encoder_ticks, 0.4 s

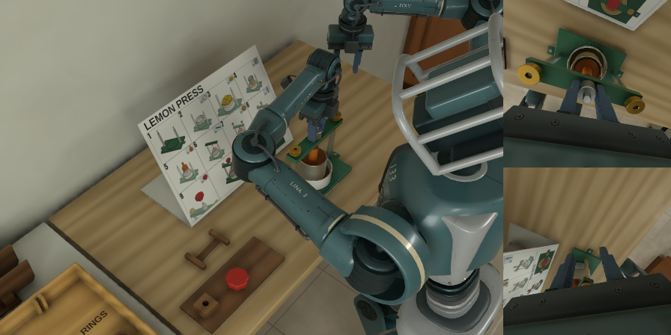R joints 129 52 -119 95 -67 91 87, 465 -296 1094, 0 0 -100, -76 -65 0, 42. L joints 97 -2 -84 82 -84 97 -88, 405 -94 1037, 0 0 -100, 12 -99 0, 27. Torso joints 394. Base. Camera -165 811 2033, 45 -52 -73, -75 -66 1
3516,2640,689,3132,1287,3083,3033,42,3151,2030,1092,2984,1096,3149,1043,27,394,0,0,2048

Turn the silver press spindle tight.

3516,2640,689,3132,1287,3083,3033,42,3146,2030,1097,2987,1090,3152,849,14,394,0,0,2048
